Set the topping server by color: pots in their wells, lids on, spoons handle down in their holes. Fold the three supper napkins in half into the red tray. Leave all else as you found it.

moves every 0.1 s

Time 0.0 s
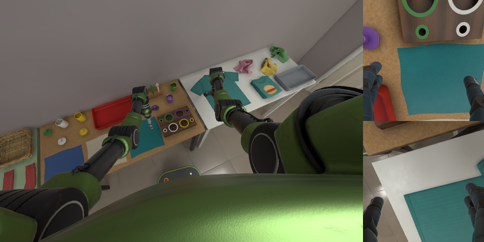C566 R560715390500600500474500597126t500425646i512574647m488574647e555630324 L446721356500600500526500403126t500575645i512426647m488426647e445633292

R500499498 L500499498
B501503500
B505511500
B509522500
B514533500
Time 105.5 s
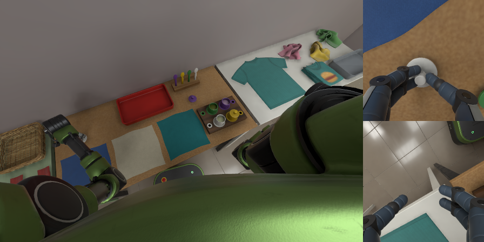C565 R646658321500600500400500507050t500466646i512533647m488533647e573650277 L347690310500600500402500519007t500511645i512488646m488485647e426651248

L500481499t500491496i500507497m500509497
L500473499
L501468499t500490496
L508462500500501500500
L518461502500504500500
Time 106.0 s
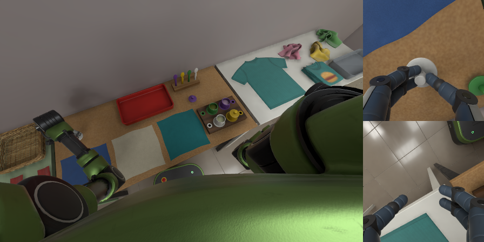C565 R646658321500600500400500507050t500466646i512533647m488533647e573650277 L348681310500600500402500519007t500511645i512488646m488485647e424651250

L535467505500508500500
L550477507500512500500
L560487509500514500500
L564493509500515499500
L565495510500516499500
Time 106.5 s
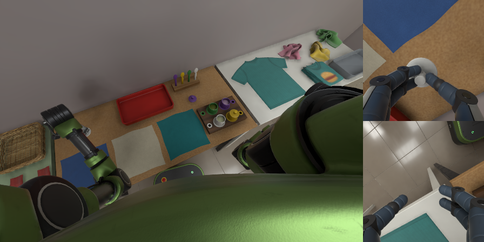C565 R647658321500600500400500507050t500466646i512533647m488533647e573650277 L368669313499600500406499535007t500511645i512488646m488485647e432653246

L565496510500516499500
L565497510500516499500
L565497510500516499500
L565497510500516499500
L565496510500516499500
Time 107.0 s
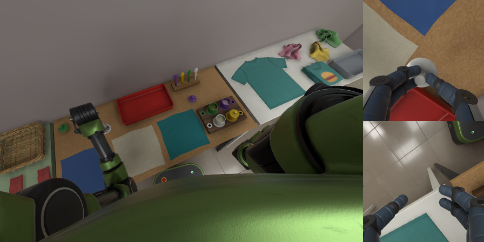C565 R646658321500600500400500507050t500466646i512533647m488533647e572650277 L396668318499600500417499556007t500511645i512488646m488485647e440654238

L565496510500516499500
L565496510500516499500
L565497510500515499500
L564497510500515499500
L565497510500516499500
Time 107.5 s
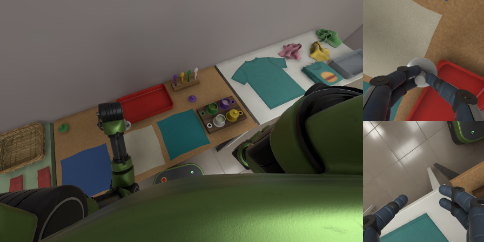C565 R647657323500600500400500507050t500466646i512533647m488533647e573649279 L424666324499600500432499573007t500511645i512488646m488485647e443654237

L565496510500516499500
L565496510500516499500
L565496510500516499500
L565497510500516498500
L565497509500516499500
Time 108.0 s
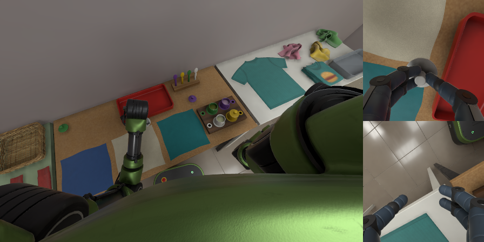C565 R647657323500600500400500507050t500466646i512533647m488533647e573649279 L452664329499600500451500587007t500511645i512488646m488485647e445653241

L566498508500516499500
L566497507501516499500t500491497m500510496
L566498507500516499500
L566498506500516499500
L566497506500516499500
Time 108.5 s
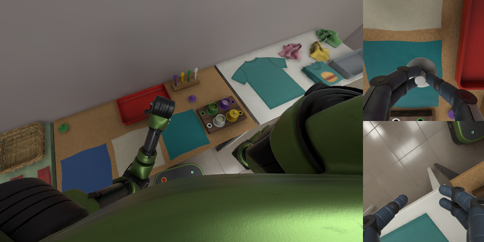C565 R647657323500600500400500507050t500466646i512533647m488533647e573649279 L477664332499600500471500596007t500511646i512488646m488485647e452652249

L566497506500516498500
L565497505500516498500
L565498505500516499500
L565498505500516499500
L565497506500516499500
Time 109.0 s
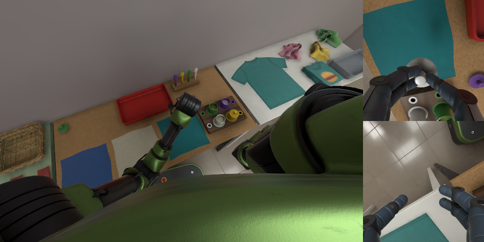C565 R647657322500600500400500507050t500466646i512533647m488533647e573649279 L508663335499600500496500600007t500511646i512488646m488485647e462649258

L565497505500516499500
L565497505501516499500
L565498505501516499500
L564497505501516499500
L560498505500515499500
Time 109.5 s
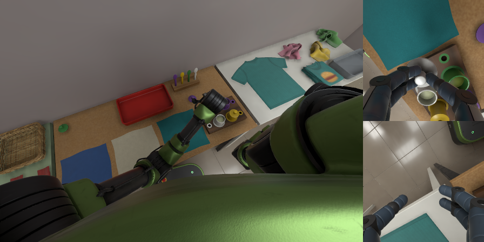C565 R647657322500600500400500507050t500466646i512533647m488533647e573649279 L536662337499600500520500598007t500511646i512488646m488485647e476642265

L555499505500513499500
L546503504500511499500
L538507503501508499500
L527511502501505499500
L518514501
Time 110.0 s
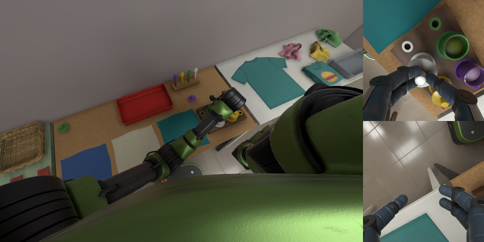C565 R647657322500600500400500507050t500466646i512533647m488533647e572649279 L555664339499600500534500594007t500511646i512488646m488485647e487635270

L510513500500501499500
L506509500
L503505500
hold
hold
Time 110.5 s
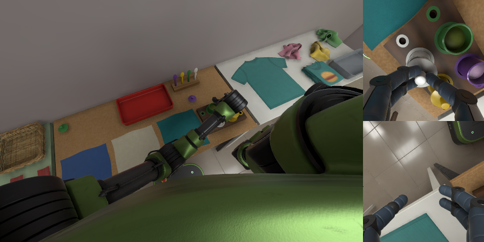C565 R647657322500600500400500507050t500466646i512533647m488533647e573649279 L559668340500600500535500593007t500511646i512488646m488485647e488634270

hold
hold
hold
L498498499
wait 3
L499499498
L499500497
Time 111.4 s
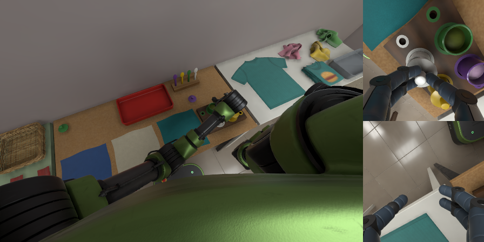C565 R647657322500600500400500507050t500466646i512533647m488533647e573649279 L559668340500600500535500594007t500511646i512488646m488485647e488634270

L500502495
L500503496
L500504497
L499505498
L499507498
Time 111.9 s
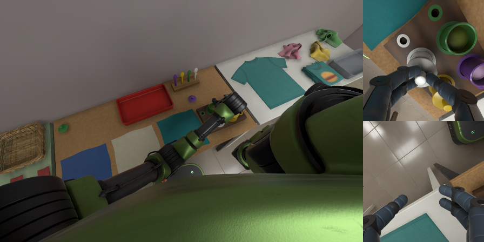C565 R647657322500600500400500507050t500466646i512533647m488533647e573649279 L559670339500600500535500594007t500511646i512488646m488485647e487635269

L499508499
L499508499
L499507499
L499505499
L499504499
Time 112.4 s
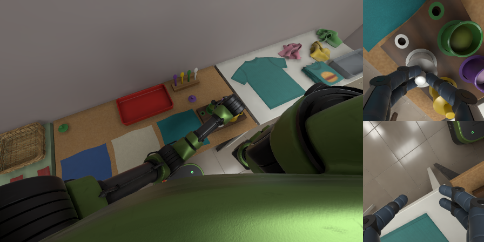C565 R647657322500600500400500507050t500466646i512533647m488533647e573649279 L559673339500600500535500593007t500511646i512488646m488485647e487635269

L499503499
L499503498
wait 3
L499502498
hold
L499501498
hold
hold
L499502499
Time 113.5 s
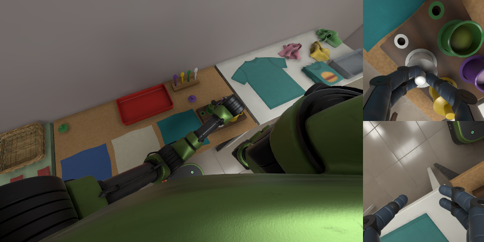C565 R647657322500600500400500507050t500466646i512533647m488533647e573649279 L559674339500600500535500593007t500511646i512488646m488485646e487635269

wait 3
L499499499
L499499498t500493497i500505498m500507497
Lt500498499i500502499m500503499
Lt500501500i500499500m500499500
Lt500502500i500498500m500498500
Lt500503500i500497500m500497500
Lt500504500i500496500m500496500
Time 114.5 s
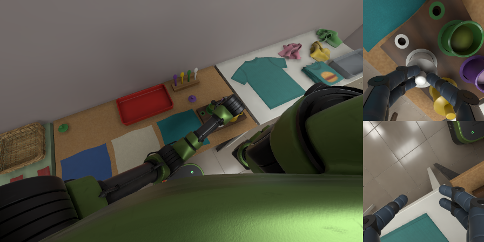C565 R647657322500600500400500507050t500466646i512533647m488533647e573649279 L559674339500600500535500594013t500514646i512486646m488483646e487635269

Lt500515499i500486500m500488500
Lt500512499i500489500m500491500
Lt500509500i500493500m500495500
hold
Lm500501500
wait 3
L499496499
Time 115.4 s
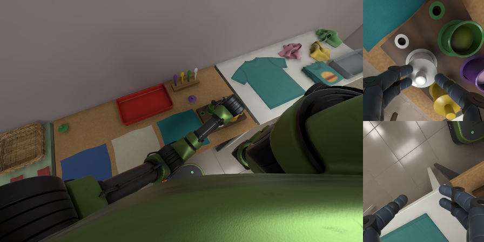C565 R647657322500600500400500507050t500466646i512533647m488533647e573649279 L559674339500600500535500594035t500527646i512475646m488475647e487635269

L499493499i500499500
L499486499
L498480499t500501500m500499500
L491475499500499500500
L481474499500497501500
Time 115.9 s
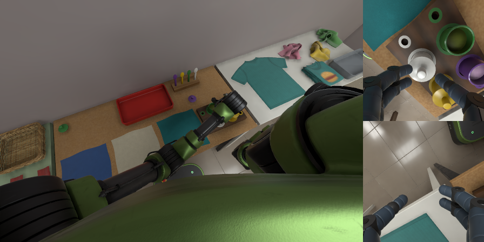C565 R647657322500600500400500507050t500466646i512533647m488533647e573649279 L557667339500600500535500594036t500527646i512474646m488474647e487635269

L465480499500493500500
L452488498500489500500i500499500m500499500
L441496498500486500500
L434499498500485501500
L431500498500484501500
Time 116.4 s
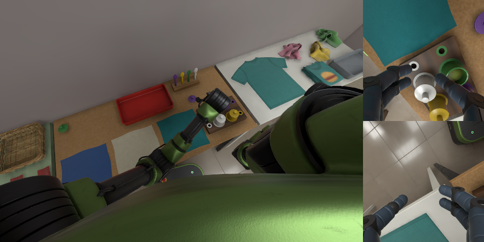C565 R647657322500600500400500507050t500466646i512533647m488533647e573649279 L536663339500600500518500598037t500528646i512474646m488473647e477641266

L430500498500484501500t500501500i500499500
L430501499500484501500
L430501499500484501500m500499500
L430501499500484501500
L430501498500483500500
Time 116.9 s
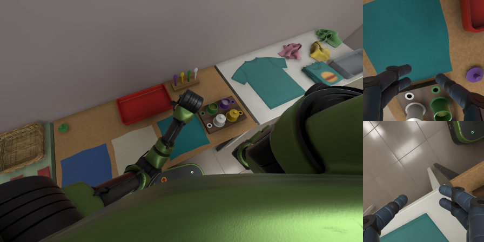C565 R647657322500600500400500507050t500466646i512533647m488533647e573649279 L509663339500600500497500600039t500528646i512473646m488473647e463648260

L430501498500483500500
L431501498500484501500t500501500i500499500m500499500
L431500499500484501500
L431501498500484501500
L430501498500484501500
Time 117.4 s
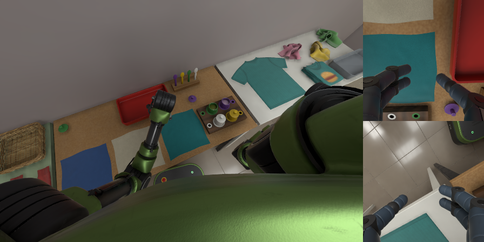C565 R647657323500600500400500507050t500466646i512533647m488533647e573649279 L477664339500600500471500596040t500529646i512472646m488472647e453651254

L430501498500484501500t500501500i500499500
L430501498500484501500
L430501498500484501500
L430501498500484501500
L430501498500484501500m500499500
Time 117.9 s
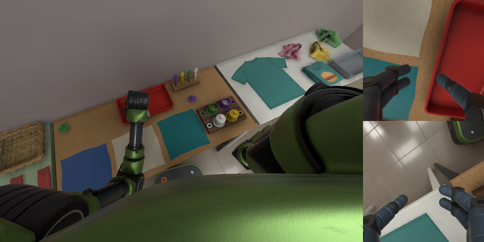C565 R647657323500600500400500507050t500466646i512533647m488533647e573649279 L447665338500600500449500586041t500530646i512471646m488472647e446652249

L431501496500484501500
L431502495500485501500
L431502493501486501500
L430502493501486501500
L430502493500485501500
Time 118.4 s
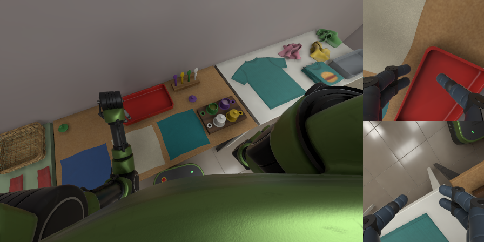C565 R647657322500600500400500507050t500466646i512533647m488533647e573649279 L418665336500600500431500573042t500530646i512471646m488471647e442652249

L430502494500485500500
L431502494500486500500
L431502494500486501500t500501500i500499500
L431502493500486501500
L430502493500485501500
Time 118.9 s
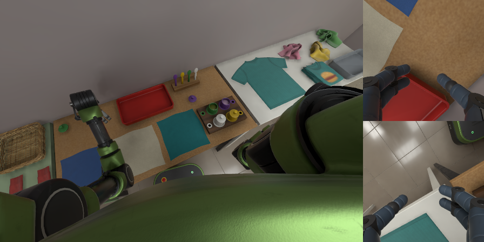C565 R646658321500600500400500507050t500466646i512533647m488533647e572650277 L387667332501600500417501556043t500531646i512471646m488471647e434652252

L430502493500485501500
L430502494500486501500
L431502494500486501500
L431502493500486501500
L431502493501486501500
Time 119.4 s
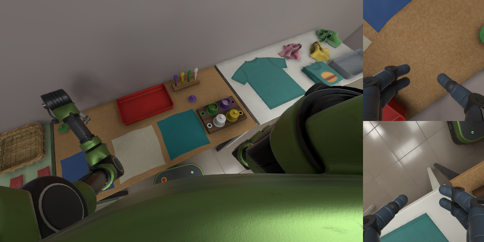C565 R646658321500600500400500507050t500466646i512533647m488533647e573650277 L358668330500600500407501538043t500531646i512470646m488471647e423648260

L431502493501485501500m500499500
L431502493501485501500
L432502494500486501500
L435504495500487501500
L440507496500489501500
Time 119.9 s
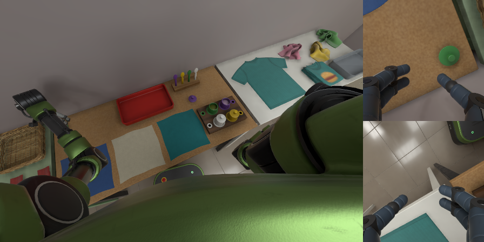C565 R647658321500600500400500507050t500466646i512533647m488533647e573650277 L329670328501600500402501518043t500531646i512470646m488470647e407640267

L450514498500491501500
L461519500500494501500
L473522501
L482521502
L489516502
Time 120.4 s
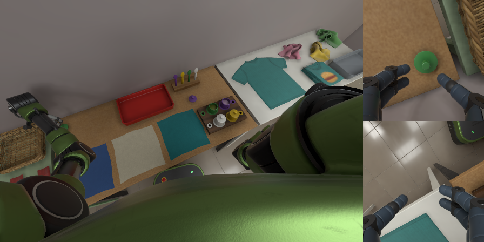C565 R647658321500600500400500507050t500466646i512533647m488533647e573650277 L315678328500600499401500511043t500531646i512470646m488470647e398633270

L493510501
L496505500
hold
hold
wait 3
L502499500
